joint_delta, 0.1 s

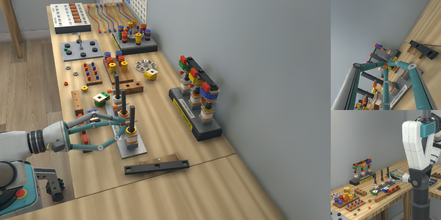R joints 27 58 -106 94 -72 -86 -35, 455 -311 104, 100 -8 -1, -1 1 -100, 9, tips 0 -11 199, 9 5 200, -10 6 199. Torso joints 497. Base. Camera 285 -829 630, 39 65 -65, 89 -45 8

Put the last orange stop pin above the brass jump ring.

R500500500500500500500502t500499499i500500500m500500500
